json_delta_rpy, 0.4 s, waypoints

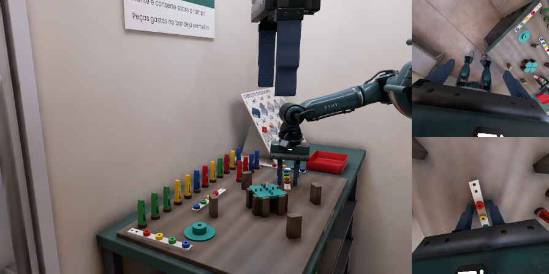R 259 -509 25, 1 -1 -100, 98 -20 1, 35. L 415 34 362, 0 0 -100, 0 -100 0, 110. Base. Camera 492 433 387, 2 -97 -23, -100 -1 -1

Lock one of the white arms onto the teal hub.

{"right": {"position": {"x": 0.1, "y": 0.0, "z": -0.2}, "rotation": {"roll": 0.0, "pitch": 0.1, "yaw": 0.1}, "grip": 0.00}, "left": {"position": {"x": 0.2, "y": 0.0, "z": -0.1}}}
